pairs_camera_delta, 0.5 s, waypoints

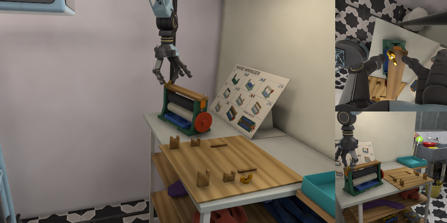R -5 -161 1278, -1 94 34, 84 -18 52, 43, tips 0 -26 176, 30 121 160, 0 39 178, -30 124 157. Camera 471, 3 -94 -33

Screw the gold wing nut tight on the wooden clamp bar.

position x=+1 y=+0 z=+2 rotation rx=+0.1 ry=+0.0 rz=+0.0 grip=-15 thumb thumb_x=+0 thumb_y=+5 thumb_z=+0 index index_x=+0 index_y=+4 index_z=-4 middle middle_x=+0 middle_y=-10 middle_z=+0 ring ring_x=+0 ring_y=+1 ring_z=+0
